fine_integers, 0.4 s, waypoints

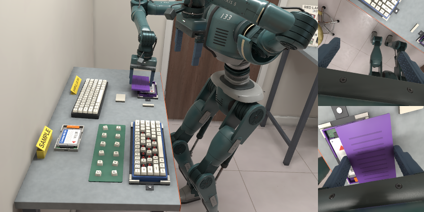R 395 -105 46, 6 -1 -100, 94 -33 6, 81. L 398 267 326, 0 0 -100, 0 -100 0, 110. Base. Camera 867 1066 667, -38 -77 -50, -92 39 9
39498,-10480,4642,25269,17877,637,8053,39812,26714,32619,31406,4,-6,11000,0,0,0

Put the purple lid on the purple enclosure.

36129,-9261,4012,25281,17862,635,7665,39797,26727,32635,31406,5,-6,11000,4,-3,-1
